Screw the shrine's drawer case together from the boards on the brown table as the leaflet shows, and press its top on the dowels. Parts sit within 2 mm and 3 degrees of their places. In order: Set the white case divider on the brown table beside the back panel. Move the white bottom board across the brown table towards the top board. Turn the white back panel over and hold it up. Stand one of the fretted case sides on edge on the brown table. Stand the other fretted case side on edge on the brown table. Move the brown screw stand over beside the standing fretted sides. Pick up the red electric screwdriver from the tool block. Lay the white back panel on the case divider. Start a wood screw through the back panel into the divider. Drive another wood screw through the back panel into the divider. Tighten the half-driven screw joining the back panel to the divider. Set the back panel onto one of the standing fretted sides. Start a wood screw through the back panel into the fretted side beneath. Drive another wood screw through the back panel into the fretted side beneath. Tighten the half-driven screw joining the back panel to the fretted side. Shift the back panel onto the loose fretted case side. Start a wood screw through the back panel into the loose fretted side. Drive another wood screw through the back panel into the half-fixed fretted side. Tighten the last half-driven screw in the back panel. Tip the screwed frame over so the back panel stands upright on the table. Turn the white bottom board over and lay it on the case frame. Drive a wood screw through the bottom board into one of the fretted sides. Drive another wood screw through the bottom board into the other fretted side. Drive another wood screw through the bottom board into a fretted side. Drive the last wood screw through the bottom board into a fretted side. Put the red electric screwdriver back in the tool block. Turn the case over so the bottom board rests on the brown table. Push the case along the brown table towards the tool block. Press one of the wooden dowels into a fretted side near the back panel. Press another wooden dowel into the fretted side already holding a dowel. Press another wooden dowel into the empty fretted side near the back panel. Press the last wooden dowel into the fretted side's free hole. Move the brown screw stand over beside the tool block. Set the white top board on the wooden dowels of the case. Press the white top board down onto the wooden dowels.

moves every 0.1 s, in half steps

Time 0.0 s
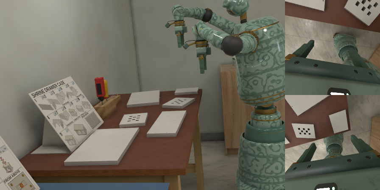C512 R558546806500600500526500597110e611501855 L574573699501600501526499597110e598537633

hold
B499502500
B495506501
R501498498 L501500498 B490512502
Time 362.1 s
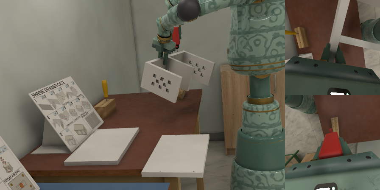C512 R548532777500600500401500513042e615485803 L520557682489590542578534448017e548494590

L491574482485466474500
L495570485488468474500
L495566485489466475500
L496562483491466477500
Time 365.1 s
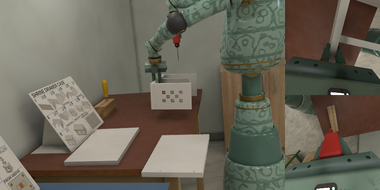C512 R550531798500600500402500520042e619484820 L512586700501597523598504479017e539506626

R505498504
hold
hold
hold
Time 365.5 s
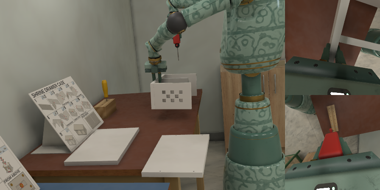C512 R551532799500600500402500520042e620484820 L512586701501597523598504479017e539506626

hold
hold
R503492500 L503506500502500501500
R504488498 L504520498503500500500
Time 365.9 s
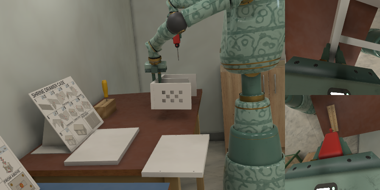C512 R551531799500600500402500520042e620484820 L511587701499597523598506480017e539506626

R504488501 L508536499502500491500
R504490501 L507540501503500487500
L504536501
R503494500 L504520501
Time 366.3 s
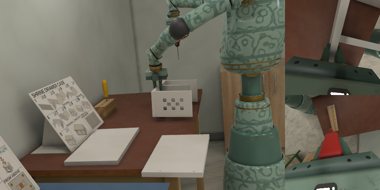C512 R551530799500600500402500520042e620484820 L512597701501597524598504480017e542512629

L505504497
L505494497502500494500
hold
hold
hold
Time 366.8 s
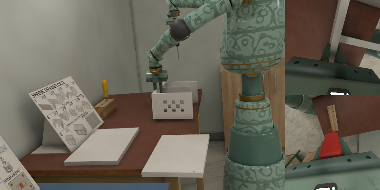C512 R551530799500600500402500520042e620484820 L512598701502597524598503480017e542513630

L503496500
L503500500
L504502498
L504502498
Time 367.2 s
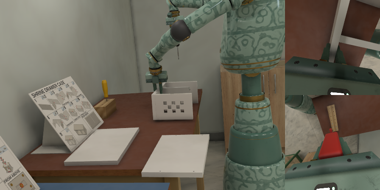C512 R551530799500600500402500520042e620484820 L512599701503597524598502479017e543514631

L503504497
L501504498
L500506497
L501506498
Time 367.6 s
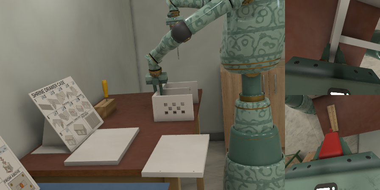C512 R551530799500600500402500520042e620484820 L512602701505597525598500480017e544516632

L501508498
L501510498
L501496498500500503500
hold
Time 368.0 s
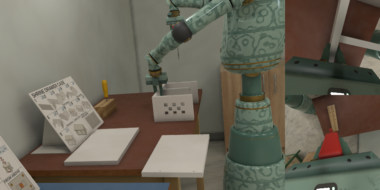C512 R551530799500600500402500520042e620484820 L513602701505597525598500480017e544516632

hold
hold
hold
hold
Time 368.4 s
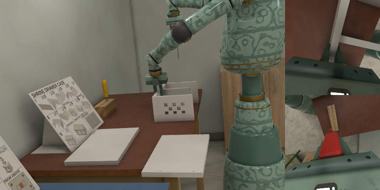C512 R551530799500600500402500520042e620484820 L512602701505597525598500480017e544516632

L500498500499500502533
hold
L501500498
hold
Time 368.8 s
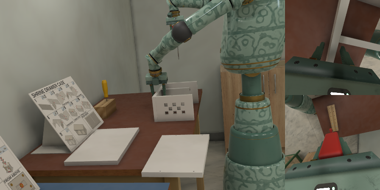C512 R551530799500600500402500520042e620484820 L512602701505597525598500480050e544516632

L500498497
L500492497
L500482494
L499460489
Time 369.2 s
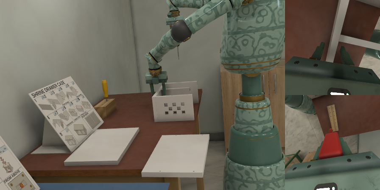C512 R551530799500600500402500520042e620484820 L512599701505597525598500480050e543515631

L499440483499504502500
L498428480499512510500
L497428479502526520500
L497432482503544534500
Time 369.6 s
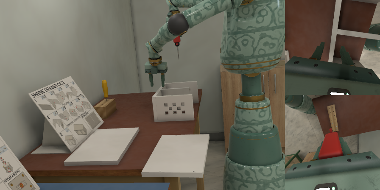C512 R551530799500600500402500520042e620484820 L511585697497597525594511467050e540507621

L497442479502558547500
L499456470500566552500
L500472460493568554500e507480436
L500484450489566556500
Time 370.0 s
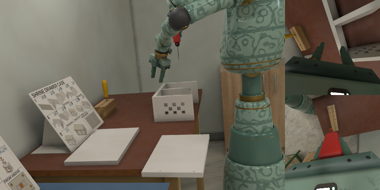C512 R551530799500600500402500520042e620484820 L510576690473592530557540429050e540502608

L503492444485564558500
L505496441479562558500
L502494442475560560500
L502494442471558562500
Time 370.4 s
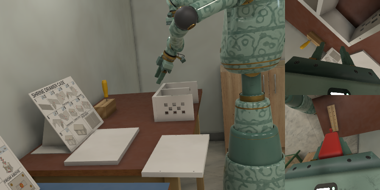C512 R551530799500600500402500520042e620484820 L511575677450580534500539408050e544501594

L502494442467554561500
L504492440463548563500
L504492440457546563500
L504492440454542563500
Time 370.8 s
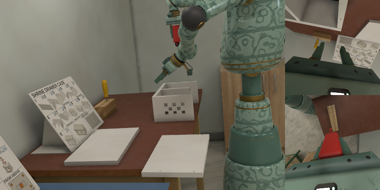C512 R551530799500600500402500520042e620484820 L512574665430562535456501410050e550502584

L502492439451538564500e520502473
L502492439447534563500e521504476
L502490439444528563500e528516474
L505492439441524563500e536526470
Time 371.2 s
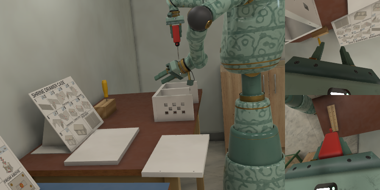C512 R551530799500600500402500520042e620484820 L512572652415540534449446433050e556503578

L506496440440520562500e535530477
L504504446438514560500e524532494
L502516457437508559500e520544507
L502530470435504558500e515558523
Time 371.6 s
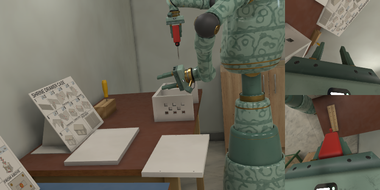C512 R551530799500600500402500520042e620484820 L513573643407518531472410468050e561510575

L502536479442502550500
L502530486458500538500
L502518491475498523500
L501508496489498509500
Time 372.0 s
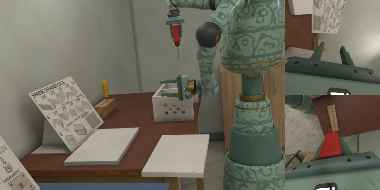C512 R551530799500600500402500520042e620484820 L513579639404499528501400501050e563520581

hold
L500500500500500500500
hold
hold
B500501501
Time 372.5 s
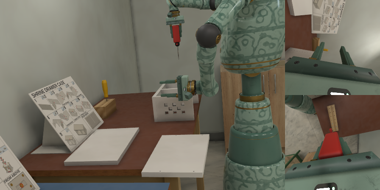C512 R551530799500600500402500520042e620484820 L513579639404499528501400501050e563520581

B497504505
B493511511
B489518517
B486524524
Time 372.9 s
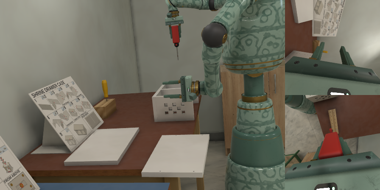C512 R549530790500600500401500516042e618484815 L517579629403499524501400501050e568520575

B482529530
B479533534
B477536537
B475538540
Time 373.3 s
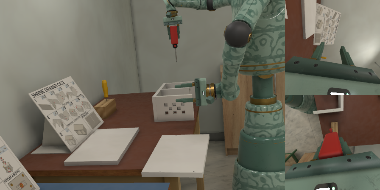C512 R544530765500600500400500506042e611484798 L530579602401499514501400501050e584520554

B475540541
B475539540
B476537538
B478535535
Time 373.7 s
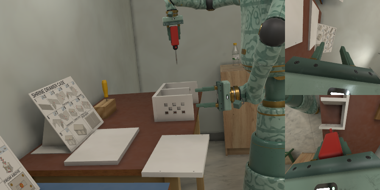C512 R543530736500600500400500494042e605484777 L547579572400499503501400501050e607520531

B481531531
B484525526
B488519519
B493513513
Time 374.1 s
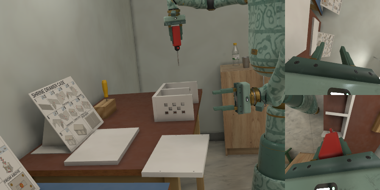C512 R544529719500600500401500487042e602484763 L559579556400499496501400501050e624520518

hold
hold
hold
hold
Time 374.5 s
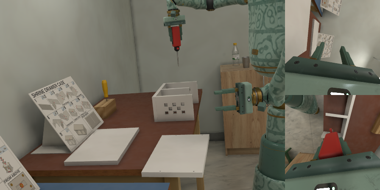C512 R543530718500600500401500487042e602484761 L560579555400499495501400501050e626520516

hold
hold
hold
hold
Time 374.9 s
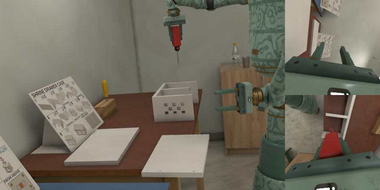C512 R543530718500600500401500487042e602484761 L560579555400499495501400501050e626520516

R500500500 L500502500
R501508498e500514500 L501512498e518520494
R501524498e499530502 L502526501e531540492
R503538500e499542502 L503540500e532552490
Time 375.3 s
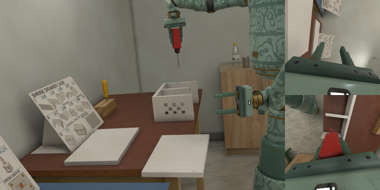C512 R543534718500600500401500487042e602487761 L560584555400499495501400501050e629525516

R500548500e499548502 L500548500e528558495
R500554500e497552500 L500554500e527562499
R500548500e497548500 L501548498e521556500
R503536500e499540502 L503540500e514546496
